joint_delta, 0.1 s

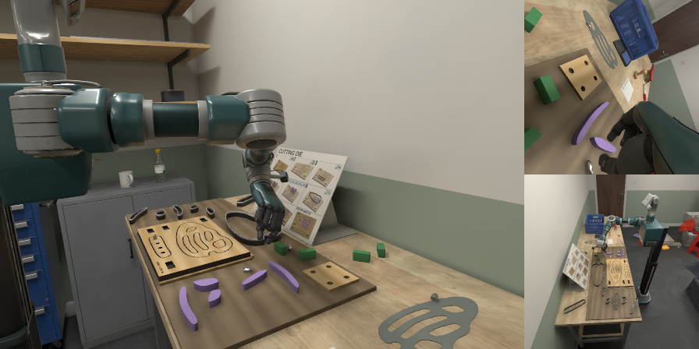R joints 89 16 -111 85 89 -111 144, 479 -89 99, -36 -5 -93, 12 -99 1, 10, tips 15 29 124, 15 65 125, 7 43 74, -10 41 66, -21 39 59. Torso joints 818. Base. Camera 108 -782 416, 46 87 -19, 88 -48 -5

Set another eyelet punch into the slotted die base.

R513473447401663498503499t500499501i501499500m500500500r500500500l500500500 T501 B500500500
